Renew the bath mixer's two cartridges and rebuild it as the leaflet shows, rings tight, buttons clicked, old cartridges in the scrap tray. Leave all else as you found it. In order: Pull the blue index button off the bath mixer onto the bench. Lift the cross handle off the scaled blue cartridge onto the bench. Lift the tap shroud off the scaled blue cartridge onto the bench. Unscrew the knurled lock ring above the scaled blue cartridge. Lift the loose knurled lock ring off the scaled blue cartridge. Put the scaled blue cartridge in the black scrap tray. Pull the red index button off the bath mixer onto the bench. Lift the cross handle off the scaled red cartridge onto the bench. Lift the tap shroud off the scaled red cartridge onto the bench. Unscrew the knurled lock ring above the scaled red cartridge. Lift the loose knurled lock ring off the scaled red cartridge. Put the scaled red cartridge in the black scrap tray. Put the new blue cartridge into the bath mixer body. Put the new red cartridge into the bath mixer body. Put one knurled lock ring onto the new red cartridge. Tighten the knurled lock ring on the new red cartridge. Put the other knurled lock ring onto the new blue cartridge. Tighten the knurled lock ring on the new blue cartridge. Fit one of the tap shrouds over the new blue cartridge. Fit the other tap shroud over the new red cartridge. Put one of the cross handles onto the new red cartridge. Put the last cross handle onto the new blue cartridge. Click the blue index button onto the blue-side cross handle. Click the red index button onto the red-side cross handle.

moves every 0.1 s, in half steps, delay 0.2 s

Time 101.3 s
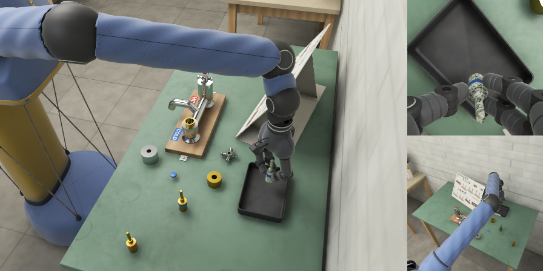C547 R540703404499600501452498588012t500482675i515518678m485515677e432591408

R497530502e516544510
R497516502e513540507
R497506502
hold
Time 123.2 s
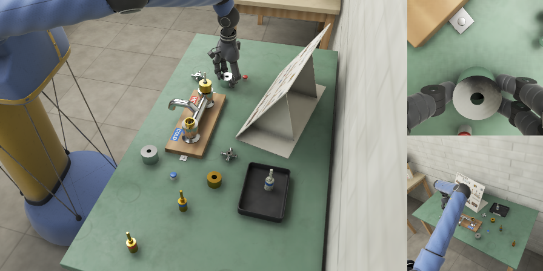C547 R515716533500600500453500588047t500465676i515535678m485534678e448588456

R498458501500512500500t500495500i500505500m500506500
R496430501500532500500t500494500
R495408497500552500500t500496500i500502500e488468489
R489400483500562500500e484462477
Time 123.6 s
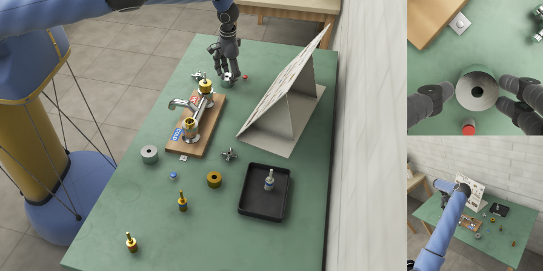C547 R515708533500600500466500594057t500460676i515540678m485539678e447584454

R476402470500564503500e477450467
R467410455500566503500e468434459
R462418446500566503500e460426456
R456430435501566502500e460444440
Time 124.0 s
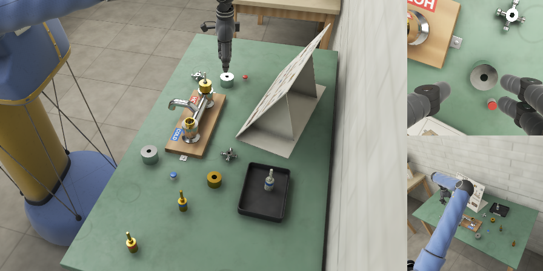C547 R510687526501600500514500599059t500459676i515540678m485540678e441571446

R451442429501564502500e457454430
R448464421500564503500e457466427
R446488420500566503500e465492421
R455530434500566503500e484532426
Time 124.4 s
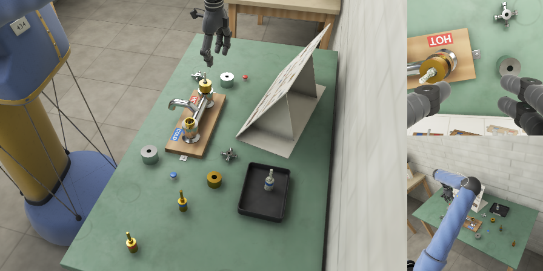C547 R500675510501600500560499580059t500459676i515540678m485540678e430559430

R468566454500562503500e504558443
R485580478500554503500e516564469
R495572497498546501500e520556487
R495554504500528500500
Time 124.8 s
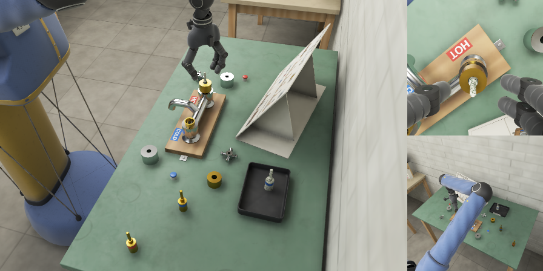C547 R493686499500600501590500543059t500459676i515540678m485540678e429568417

R495534504500510500500
R497514500
R498502501
hold
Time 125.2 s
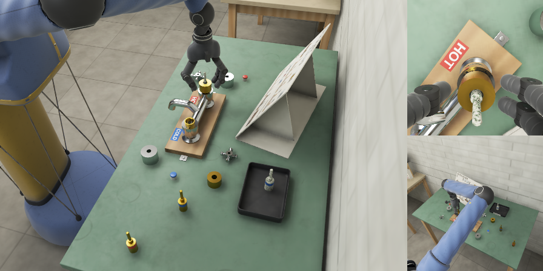C547 R493695499500600500595500531059t500459676i515540678m485540678e431575416

hold
Rt500508500i500492500m500492500
Rt500511500i500488500m500489500
Rt500511500i500488500m500489500
Ri500494500
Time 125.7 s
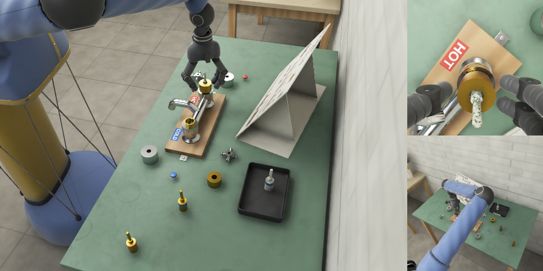C547 R493695499500600500595500531046t500465676i515534678m485534678e431575416

Rt500506499i500496499m500496499
Rt500515495i500489496m500490497
Rt500524491i500481494m500483495
Rt500525490i500481493m500482494
R500496503499480498500t500526490i500479493m500481494
R500496503499440498500t500521493i500484495m500486496e497482510
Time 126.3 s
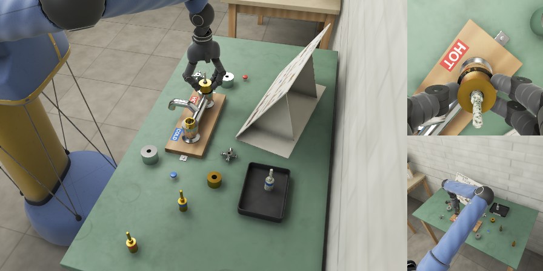C547 R493696499500600500595500532033t500472676i515528677m485527677e431575416

R501496502500414500500t500520493i500485496
R501496502500404500500t500522492i500482495m500484496e496474514
R500496500499402498500t500526490i500480494m500482494
R501496502499402498500e495472517
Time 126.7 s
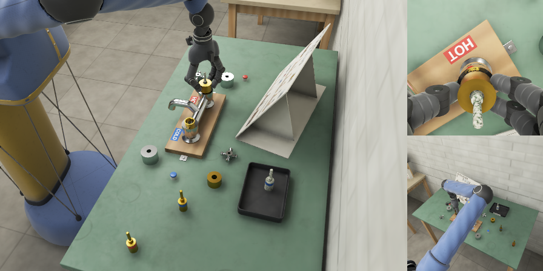C547 R493696498500600500569500572033t500472676i515527677m485527677e430570418

R501496502500402500500
R501496502499402498500e495470522
R501496502499402498500
R502496503499402498500e496470527
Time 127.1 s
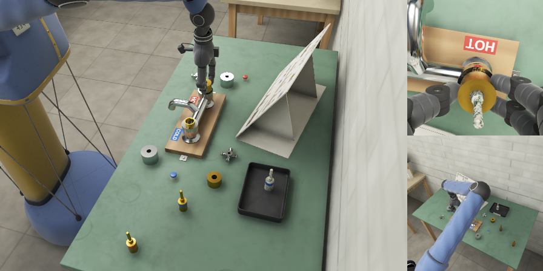C547 R493695498500600500501500600033t500472676i515527677m485527677e429563422

R502496503499402498500
R502496503499402498500
R502496503499402498500e495470532
R501496504499402498500
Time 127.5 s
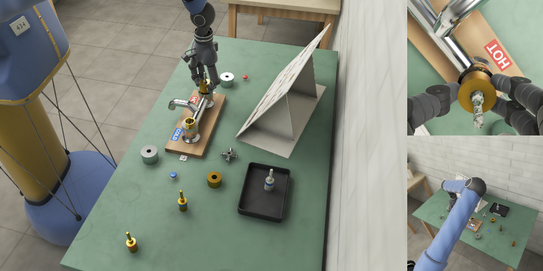C547 R493695498500600500432500573033t500472676i515528678m485527677e427556428

R501496504499402498500e495468535
R501496504499402498500
R501496504499400498500
R501496504500398497500e491470537
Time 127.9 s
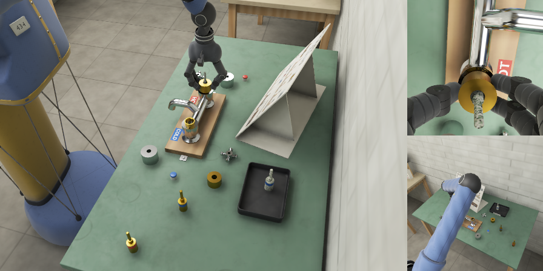C547 R494695499499600500400499506032t500473676i515528678m485528677e426548436

R499496506500398497500
R498496504500398497500
R498496504500398497500e491472543
R500496503500398497500
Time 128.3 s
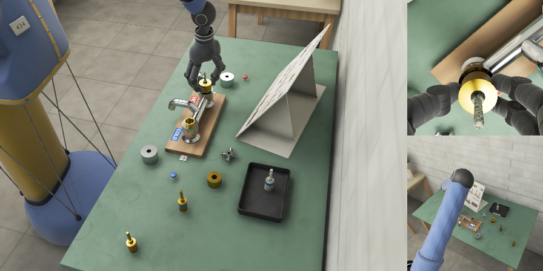C547 R493695499499600500425499434032t500473676i515528678m485528677e423541444

R498496504500400497500
R500496503500404497500
R500496503500406500500e498494517
R500496503500406500500e502504499
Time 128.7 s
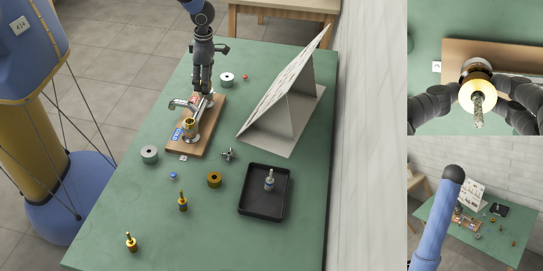C547 R493695499500600500492500400032t500473676i515528678m485528677e421534454

R500496503502414499500e502506493
R500496503502450499500
hold
hold
